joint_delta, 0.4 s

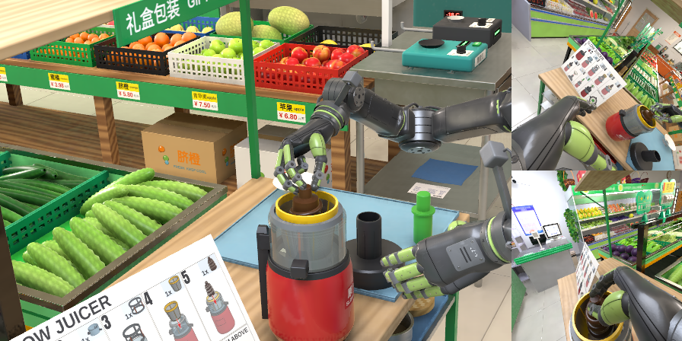R joints 58 37 -41 107 77 -59 50, 506 -25 302, -13 74 -66, 95 29 14, 12, tips 16 36 124, 24 59 124, 6 67 125, -10 43 55, -22 42 50. L joints 8 51 45 134 97 -97 85, 333 285 346, 15 -88 -45, -89 -32 32, 96, tips 15 12 123, 21 -106 124, 4 -106 125, -13 -107 122, -28 -104 102. Torso joints 471. Base. Camera 453 1290 905, 10 -91 -40, -99 -8 -6

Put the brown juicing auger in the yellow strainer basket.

R526454513367680430257488t500518494i499499500m499483492r500499500l501499500 L500500501500500500500500t500500500i500500500m500500500 B500500500
